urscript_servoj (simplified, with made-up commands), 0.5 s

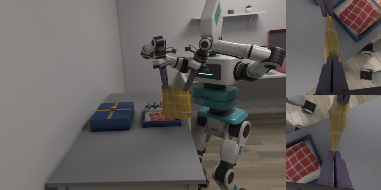R joints 118 27 -89 88 -60 98 -39, 439 -80 307, -3 14 -99, 97 24 1, 4. L joints 119 39 -88 107 -60 79 -5, 408 51 310, 10 -39 -91, -97 -24 0, 2. Torso joints 314. Base. Camera 1350 772 648, -62 -73 -29, -74 67 -8
right: servoj([2.0579, 0.4764, -1.5560, 1.5300, -1.0538, 1.7069, -0.6885])
right: rq_move(246)
left: servoj([2.0810, 0.6844, -1.5375, 1.8597, -1.0448, 1.3710, -0.0897])
left: rq_move(252)
set_torso([0.314])
set_base([0.000, 0.000, 0.0000])

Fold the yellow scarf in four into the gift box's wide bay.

right: servoj([2.2327, 0.7008, -1.5617, 1.9557, -0.9202, 1.6332, -0.0474])
right: rq_move(242)
left: servoj([2.0303, 0.5747, -1.4540, 1.7837, -0.9170, 1.4567, -0.4545])
left: rq_move(255)
set_base([0.000, 0.000, -0.0002])
